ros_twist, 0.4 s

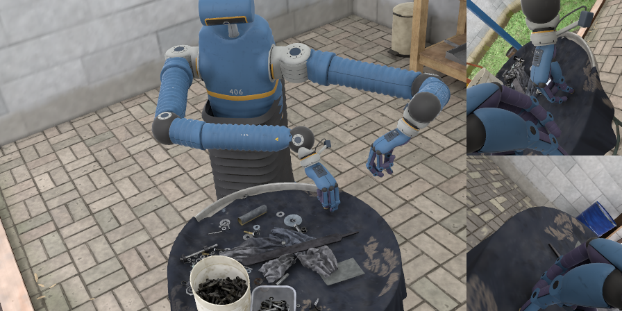R 695 449 17, 7 7 -100, 74 67 10, 3, tips 16 28 144, 15 58 142, 6 35 84, -9 31 71. L 665 619 149, 0 0 -100, -38 93 0, 15, tips 15 -27 144, 24 -56 142, 6 -57 142, -9 -31 71. Camera 2028 624 1191, -77 -27 -57, -25 96 -13

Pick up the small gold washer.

right_twist: {linear: {x: -0.021, y: 0.010, z: 0.011}, angular: {x: 0.00, y: 0.00, z: 0.00}}
right_gripper: {position: 0.007}
right_thumb: {thumb_x: -0.003, thumb_y: -0.003, thumb_z: 0.002}
right_index: {index_x: 0.000, index_y: 0.000, index_z: 0.000}
right_middle: {middle_x: 0.000, middle_y: 0.000, middle_z: 0.000}
right_ring: {ring_x: 0.000, ring_y: 0.000, ring_z: 0.000}
left_twist: {linear: {x: 0.000, y: 0.000, z: 0.000}, angular: {x: 0.00, y: 0.00, z: 0.00}}
left_gripper: {position: 0.015}
left_thumb: {thumb_x: 0.000, thumb_y: 0.000, thumb_z: 0.000}
left_index: {index_x: 0.000, index_y: 0.000, index_z: 0.000}
left_middle: {middle_x: 0.000, middle_y: 0.000, middle_z: 0.000}
left_ring: {ring_x: 0.000, ring_y: 0.000, ring_z: 0.000}
